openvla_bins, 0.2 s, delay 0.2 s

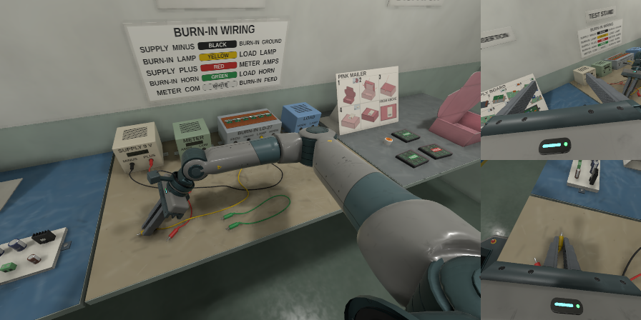R -276 205 572, -61 75 25, -44 -58 69, 12. L -626 111 203, 4 -59 81, 99 12 4, 128. Base. Head -22 40. Camera 544, 0 -76 -65

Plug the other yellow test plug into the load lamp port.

130 113 117 128 128 129 0 128 128 128 128 128 128 255 128 128 128 128 128
